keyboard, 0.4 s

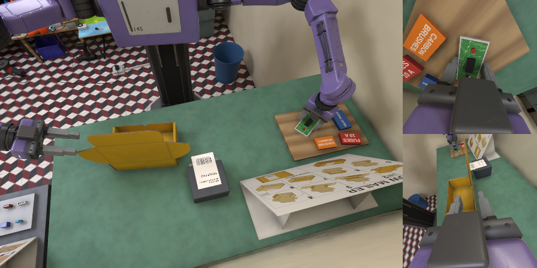R -366 548 258, 90 42 7, 7 0 -100, 39. L 405 753 438, 0 100 0, -74 0 68, 55. Camera 779, -2 89 46, 100 2 0

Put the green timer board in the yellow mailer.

L> a8 r31 s1 q1 x5
